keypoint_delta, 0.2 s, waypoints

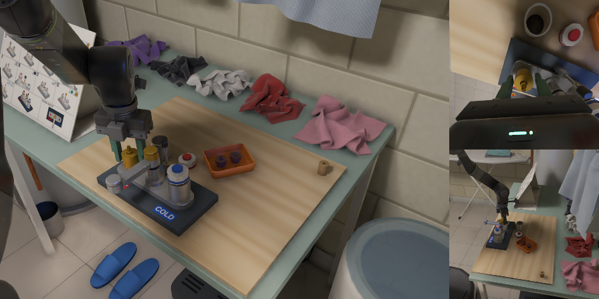R -211 540 666, 0 100 0, 98 0 -19, 46. Base. Camera 619, 0 61 79, 100 -1 0

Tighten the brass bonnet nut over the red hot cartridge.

R500501500501499469498499530 B500500500
